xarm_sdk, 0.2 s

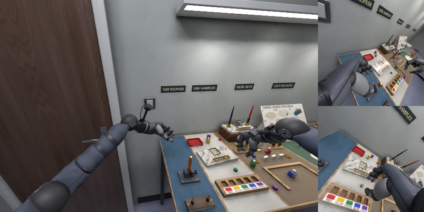R 471 -493 200, 1 1 -100, 99 -15 0, 24, tips 15 27 124, 23 66 126, 6 66 125, -10 40 66, -21 39 59. L 577 -158 251, -42 -73 -53, -90 41 15, 38, tips 15 -20 124, 21 -73 125, 4 -73 125, -12 -74 122, -28 -76 109. Base. Camera 142 -17 593, 92 -17 -36, -18 -98 0
right.set_servo_cartesian([471.4, -493.1, 200.2, 179.8, -0.5, 81.3])
right.set_gripper_position(211)
right.move_thumb(15.0, 27.1, 124.4)
right.move_index(23.5, 65.7, 125.6)
right.move_middle(6.0, 66.1, 125.4)
right.move_ring(-10.1, 40.2, 65.8)
right.move_little(-21.4, 39.2, 59.5)
left.set_servo_cartesian([576.9, -158.2, 251.0, 164.4, -56.3, -101.5])
left.set_gripper_position(341)
left.move_thumb(14.8, -19.9, 124.4)
left.move_index(20.9, -73.4, 125.3)
left.move_middle(4.1, -73.4, 125.2)
left.move_ring(-12.4, -74.1, 121.7)
left.move_little(-27.6, -75.8, 109.5)
base.move(0.0, 0.0, 0.0)

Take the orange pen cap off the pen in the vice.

right.set_servo_cartesian([471.3, -493.2, 200.3, 179.8, -0.5, 81.3])
right.set_gripper_position(217)
right.move_thumb(15.1, 26.9, 124.5)
right.move_index(23.5, 66.6, 125.2)
right.move_middle(6.0, 66.3, 125.5)
right.move_ring(-10.3, 40.4, 65.7)
right.move_little(-21.1, 39.2, 59.3)
left.set_servo_cartesian([571.3, -171.8, 228.0, 163.8, -65.3, -102.1])
left.set_gripper_position(339)
left.move_thumb(15.2, -19.4, 124.5)
left.move_index(20.9, -73.2, 125.2)
left.move_middle(4.1, -72.9, 124.9)
left.move_ring(-12.4, -73.5, 121.7)
left.move_little(-27.7, -76.3, 109.5)
